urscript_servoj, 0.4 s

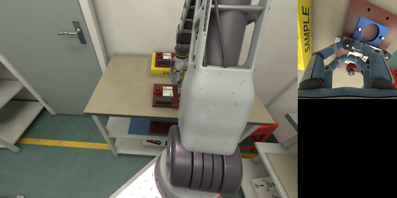R joints 45 27 118 0 35 157, 635 -340 76, 0 0 -100, -92 38 -1, 25, tips 19 -20 146, 18 21 147, -18 8 144, -18 -7 144. Torso joints 373. Base. Camera 287 141 543, 52 -42 -74, -63 -78 0
servoj([0.7863, 0.4753, 2.0538, 0.0010, 0.6062, 2.7465])
rq_move(205)
set_thumb([0.019, -0.020, 0.146])
set_index([0.018, 0.021, 0.147])
set_middle([-0.018, 0.008, 0.144])
set_ring([-0.018, -0.007, 0.144])
set_torso([0.373])
set_base([0.000, 0.000, 0.0000])

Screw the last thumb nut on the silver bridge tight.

servoj([0.8112, 0.4570, 2.0893, -0.0039, 0.5884, 1.7701])
rq_move(188)
set_thumb([0.019, -0.024, 0.147])
set_index([0.018, 0.025, 0.147])
set_middle([-0.018, 0.011, 0.144])
set_ring([-0.018, -0.010, 0.144])
set_base([0.000, 0.000, -0.0002])
